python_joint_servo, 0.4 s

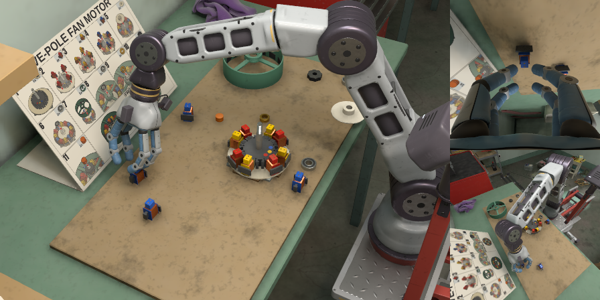R joints -21 23 81 23 64 -159, 871 307 85, 6 41 -91, -99 15 0, 22, tips 18 -19 147, 18 19 146, -18 20 147, -18 -20 146. Torso joints 138. Base. Camera 240 1013 1005, 35 -63 -70, -88 -48 -1
arm.servo_j([-0.362, 0.409, 1.421, 0.407, 1.125, -2.768])
arm.gripper.move(0.022)
arm.move_thumb(0.018, -0.019, 0.147)
arm.move_index(0.018, 0.019, 0.146)
arm.move_middle(-0.018, 0.020, 0.147)
arm.move_ring(-0.018, -0.020, 0.146)
torso.move(0.138)
base.move(0.000, 0.000, 0.000)

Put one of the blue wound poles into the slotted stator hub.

arm.servo_j([-0.362, 0.415, 1.460, 0.417, 1.085, -2.788])
arm.gripper.move(0.009)
arm.move_thumb(0.019, -0.011, 0.147)
arm.move_index(0.018, 0.013, 0.146)
arm.move_middle(-0.018, 0.012, 0.147)
arm.move_ring(-0.018, -0.012, 0.147)
